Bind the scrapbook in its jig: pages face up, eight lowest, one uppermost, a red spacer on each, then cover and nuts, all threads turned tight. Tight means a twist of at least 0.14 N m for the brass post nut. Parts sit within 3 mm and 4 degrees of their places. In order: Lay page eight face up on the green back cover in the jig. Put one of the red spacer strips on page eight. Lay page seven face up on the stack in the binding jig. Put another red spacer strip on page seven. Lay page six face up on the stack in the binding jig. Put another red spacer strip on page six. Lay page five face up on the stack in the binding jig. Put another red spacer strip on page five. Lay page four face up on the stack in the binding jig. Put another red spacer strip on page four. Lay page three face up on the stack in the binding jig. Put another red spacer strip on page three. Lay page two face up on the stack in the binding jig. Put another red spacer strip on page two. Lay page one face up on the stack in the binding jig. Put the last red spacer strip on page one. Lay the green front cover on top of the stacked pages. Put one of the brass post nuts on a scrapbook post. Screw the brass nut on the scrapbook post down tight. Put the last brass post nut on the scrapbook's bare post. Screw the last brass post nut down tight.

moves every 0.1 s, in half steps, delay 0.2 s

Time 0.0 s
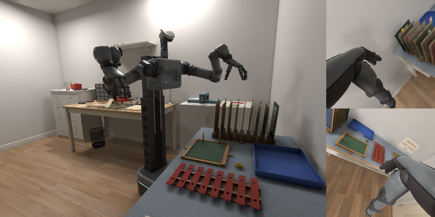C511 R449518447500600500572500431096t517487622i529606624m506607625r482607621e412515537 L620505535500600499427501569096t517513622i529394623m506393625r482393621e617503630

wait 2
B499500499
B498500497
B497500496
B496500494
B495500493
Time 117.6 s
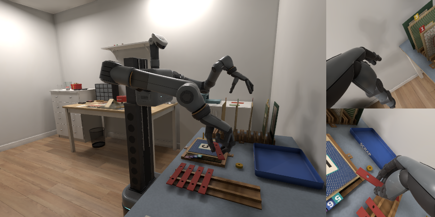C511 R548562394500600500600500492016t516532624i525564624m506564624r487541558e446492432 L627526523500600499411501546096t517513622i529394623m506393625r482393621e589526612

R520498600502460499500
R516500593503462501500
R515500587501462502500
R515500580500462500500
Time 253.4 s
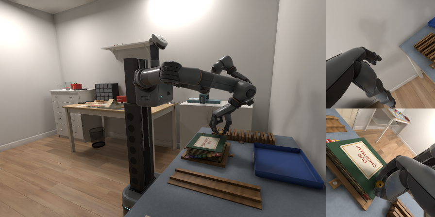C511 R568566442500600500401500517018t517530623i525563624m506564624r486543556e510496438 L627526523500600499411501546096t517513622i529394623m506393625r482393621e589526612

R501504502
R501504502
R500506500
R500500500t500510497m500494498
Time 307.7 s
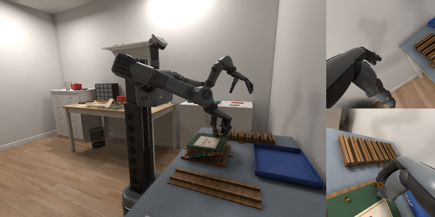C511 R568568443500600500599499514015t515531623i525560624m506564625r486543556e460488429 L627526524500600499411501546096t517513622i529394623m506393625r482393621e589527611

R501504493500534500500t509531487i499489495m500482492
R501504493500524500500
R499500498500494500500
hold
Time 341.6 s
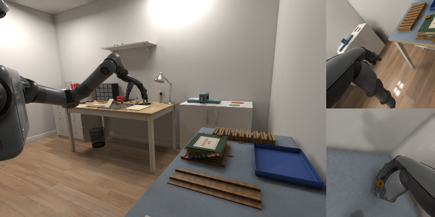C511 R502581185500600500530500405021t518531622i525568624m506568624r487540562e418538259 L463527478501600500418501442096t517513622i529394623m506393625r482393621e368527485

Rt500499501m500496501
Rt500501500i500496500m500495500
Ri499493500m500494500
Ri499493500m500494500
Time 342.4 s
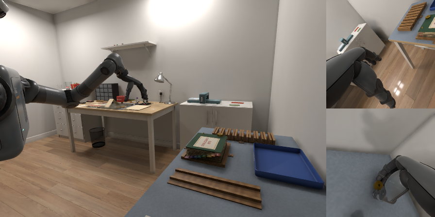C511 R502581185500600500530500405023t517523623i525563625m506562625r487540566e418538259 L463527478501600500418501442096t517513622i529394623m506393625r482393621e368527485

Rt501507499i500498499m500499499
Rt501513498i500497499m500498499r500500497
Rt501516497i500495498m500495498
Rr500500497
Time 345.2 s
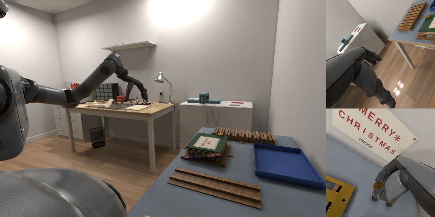C511 R514557240500600500585500448018t517525624i525559625m506558625r487542556e408539259 L463527478501600500418501442096t517513622i529394623m506393625r482393621e368527485

R519498589500462500500
R519498589502462499500
R519500589503462501500
R521498588501462502500
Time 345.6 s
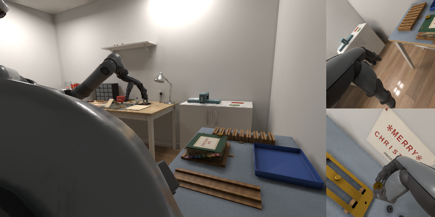C511 R518557257500600499596500471018t517525624i525559625m506558625r487542556e409538258 L463527478501600500418501442096t517513622i529394623m506393625r482393621e368527485

R521498588500462500500
R521498588502464499500
R519494585502464499500
R515494578502466499500
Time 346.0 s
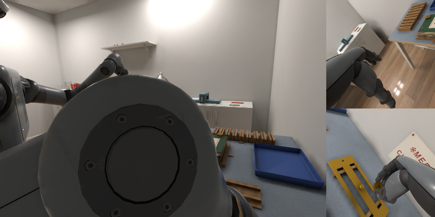C511 R524557279500600500600500502018t517525624i525559625m506558625r487542556e416538259 L463527478501600500418501442096t517513622i529394623m506393625r482393621e368527485

R512494559502474499500e527488500
R509496538500484500500
R505498518
hold
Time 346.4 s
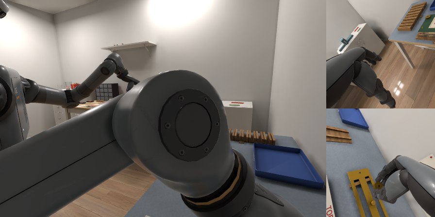C511 R527556292500600499598500522018t517525624i525559625m506558625r487542556e422535259 L463527478501600500418501442096t517513622i529394623m506393625r482393621e368527485

R499500498502500499500
hold
hold
B501500501
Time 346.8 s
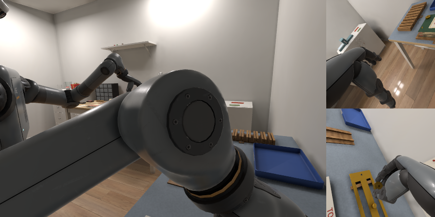C511 R527556292500600500597500522018t517525624i525559625m506558625r487542556e422535259 L463527478501600500418501442096t517513622i529394623m506393625r482393621e368527485

B507500509
B520500523
R503500505 B534501541
R508502512 L506508511 B546502556
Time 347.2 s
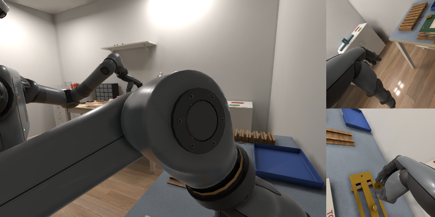C511 R529556295501600501597499524018t517525624i525559625m506558625r487542556e423536260 L463526479501600500419501441096t517513622i529394623m506393625r482393621e368527485

L504508512 B554503565
R501498506 B559504570
L496500502 B559504570
L496498500 B557504566
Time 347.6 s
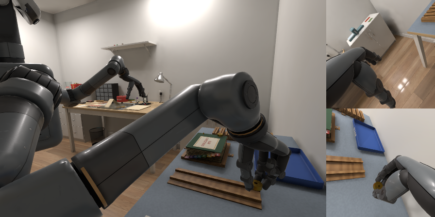C511 R554556338500600500592500540018t517525624i525559625m506558625r487542556e452536281 L457527508501600500430501428096t517513622i529394623m506393625r482393621e363527496

B551503557
B541502546
R497498495 B529501532
L498494492 B515501517
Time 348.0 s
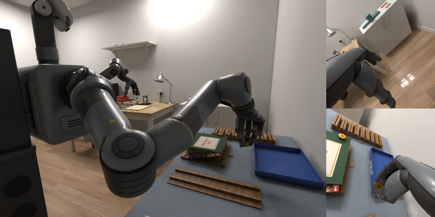C511 R573556391500600500582500557018t517525624i525559625m506558625r487542556e485535317 L445527540500600500445500416096t517513622i529394623m506393625r482393621e354527509

R496498488 L502494490
hold
R499498494 L500496496
hold
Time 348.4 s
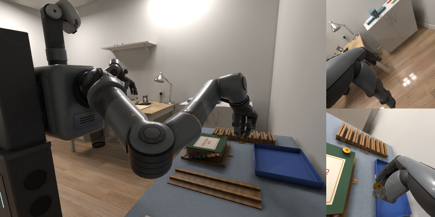C511 R575556402500600500580500560018t517525624i525559625m506558625r487542556e493536329 L442526545501600500449501414096t517513622i529394623m506393625r482393621e352527513

hold
hold
hold
hold
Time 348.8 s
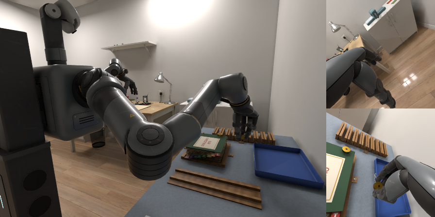C511 R575556403500600500580500560018t517525624i525559625m506558625r487542556e493536329 L442527546501600500449500414096t517513622i529394623m506393625r482393621e352527513

hold
R497500504500498500500 B500500500
R488502520500490500500
R475504540500480500500
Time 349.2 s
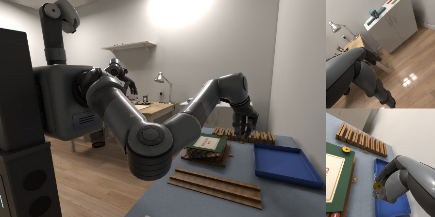C511 R575556403500600500580500561018t517525624i525559625m506558625r487542556e493536329 L442527546501600500449501414096t517513622i529394623m506393625r482393621e351527513

R468506555500470500500
R462508567500464500500
R460506570500462500500
R458504571500462500500
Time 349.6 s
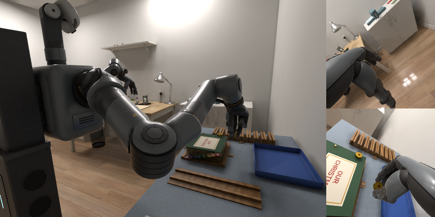C511 R570557412500600500568500573018t517525624i525559625m506558625r487542556e495536330 L442526546501600500449501414096t517513622i529394623m506393625r482393621e351527513

R459504569500464500500
R459502569501464502500
R459500569501464502500
R459498569502462499500
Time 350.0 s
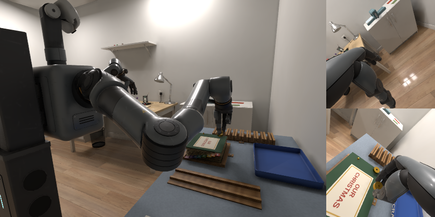C511 R560558429500600499543501590018t517525624i525559625m506558625r487542556e502534336 L442526546501600500449501414096t517513622i529394623m506393625r482393621e352527513

R461500568502462499500e534482532
R461502568501464502500
R463512564501466502500
R467520558503470501500
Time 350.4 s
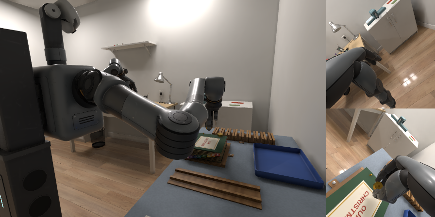C511 R552558444500600499516501599018t517525624i525559625m506558625r487542556e510530343 L442526546501600500449501414096t517513622i529394623m506393625r482393621e352527513

R475524542502478499500
R484522526500478500500
R492512511500446500500
R497504504501410502500
